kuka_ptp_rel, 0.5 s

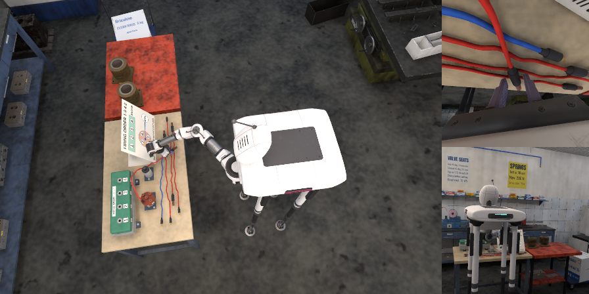R joints 63 92 -115 72 89 -95 -24, 672 -355 30, -44 -24 -87, 53 -85 -3, 34. Torso joints 683. Base. Camera 352 579 2018, -2 -42 -91, -99 12 -3

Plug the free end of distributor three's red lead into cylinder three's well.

PTP_REL {A1 0.16, A2 -0.26, A3 -0.10, A4 0.28, A5 -0.52, A6 0.51, A7 0.44}
GRIP(0.0)
